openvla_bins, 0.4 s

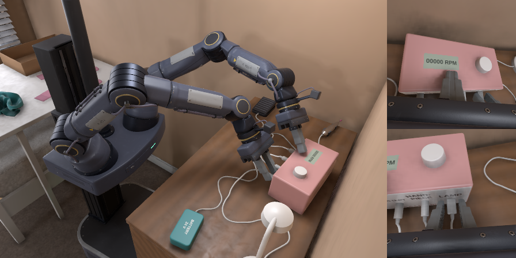R 232 134 830, 48 87 12, -67 46 -58, 25. L 330 60 837, 28 96 -7, -72 16 -68, 0. Base. Camera 675, 1 -78 -63

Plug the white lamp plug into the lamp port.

126 124 128 128 128 128 78 128 115 119 128 128 128 0 128 128 128
